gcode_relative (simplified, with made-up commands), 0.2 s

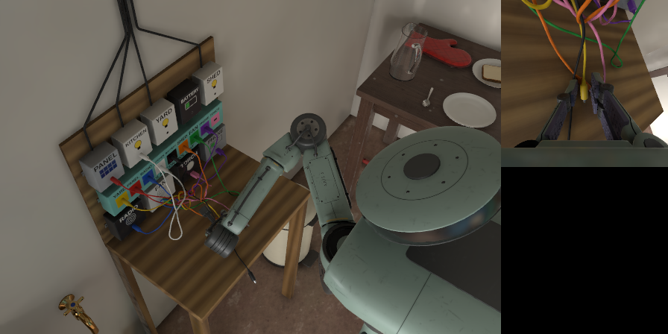R 639 -26 30, 47 -54 -70, -31 -84 44, 23. Base. Camera 81 568 1250, 39 -51 -77, -80 -60 0

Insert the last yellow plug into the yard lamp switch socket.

G91 G1 X0.0 Y0.0 Z0.0 A0.0 B0.0 C0.0 S23.2
